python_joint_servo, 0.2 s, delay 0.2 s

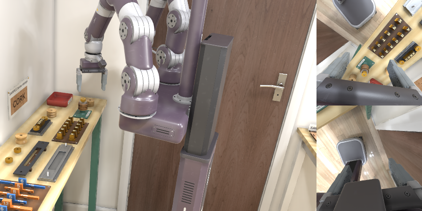R joints 35 -11 27 140 0 23 -35, 217 -299 1008, 1 0 -100, 0 -100 0, 94. L joints -39 19 20 102 0 38 -9, 353 -52 1004, 0 -1 -100, 74 67 0, 94. Torso joints 744. Base. Camera -279 1216 1529, 23 -90 -38, -95 -30 12
right.servo_j([0.608, -0.198, 0.475, 2.448, 0.008, 0.404, -0.616])
right.gripper.move(0.094)
left.servo_j([-0.684, 0.329, 0.357, 1.781, 0.003, 0.665, -0.157])
left.gripper.move(0.094)
torso.move(0.744)
base.move(0.000, 0.000, 0.000)

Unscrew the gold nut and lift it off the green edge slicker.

right.servo_j([0.609, -0.201, 0.474, 2.451, 0.009, 0.403, -0.618])
left.servo_j([-0.685, 0.326, 0.357, 1.784, 0.002, 0.664, -0.156])
base.move(0.021, -0.022, 0.102)
